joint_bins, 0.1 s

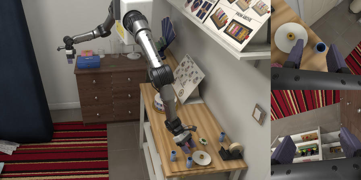R joints 9 47 -19 91 -132 86 28, 432 -446 241, 0 0 -100, -24 -97 0, 94. L joints -4 70 -102 75 19 -46 22, -130 698 128, -38 65 -66, 87 50 0, 50. Torso joints 703. Base. Camera 435 1455 1098, -25 -80 -54, -95 30 0

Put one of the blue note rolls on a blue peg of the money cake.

128 128 128 128 128 128 128 255 127 125 128 119 125 132 128 136 128 128 128 128
